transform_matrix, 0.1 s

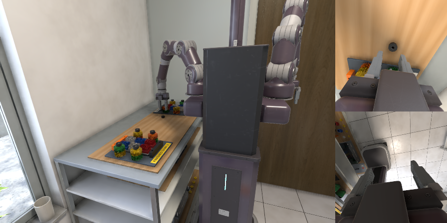R 306 -276 191, 0 0 -100, 0 -100 0, 94. L 320 518 88, 0 -1 -100, -1 100 -1, 42. Base. Camera -877 -33 494, 87 38 -31, 38 -92 -5
right matrix: 1.000 0.000 -0.002 0.306 0.000 -1.000 0.000 -0.276 -0.002 0.000 -1.000 0.191; gripper: 0.094
left matrix: -1.000 -0.014 -0.001 0.320 -0.014 1.000 -0.007 0.518 0.001 -0.007 -1.000 0.088; gripper: 0.042
base: 0.000 0.000 0.000

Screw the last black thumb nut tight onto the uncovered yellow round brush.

right matrix: 1.000 0.000 -0.002 0.307 0.000 -1.000 0.000 -0.276 -0.002 0.000 -1.000 0.191
left matrix: -1.000 -0.022 -0.003 0.316 -0.022 1.000 0.000 0.521 0.003 0.000 -1.000 0.072
